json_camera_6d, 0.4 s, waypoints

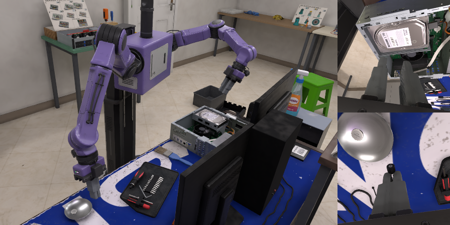R -249 275 916, 10 95 28, 56 -29 78, 2. L 279 -111 1378, -49 83 26, 39 48 -79, 22. Base. Camera 1532, 7 -87 -49
{"right": {"position": [-0.249, 0.275, 0.916], "rotation": [-0.824, -0.077, 0.562, 0.558, -0.289, 0.778], "gripper": 0.002}, "left": {"position": [0.279, -0.111, 1.378], "rotation": [0.782, 0.285, 0.555, 0.387, 0.476, -0.790], "gripper": 0.022}, "base": [0.000, 0.000, 0.000]}

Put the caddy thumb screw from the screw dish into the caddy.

{"right": {"position": [-0.128, 0.225, 0.947], "rotation": [-0.990, 0.050, -0.129, -0.137, -0.242, 0.961], "gripper": 0.000}, "left": {"position": [0.279, -0.111, 1.378], "rotation": [0.782, 0.285, 0.555, 0.387, 0.476, -0.790], "gripper": 0.022}, "base": [0.000, 0.000, 0.000]}
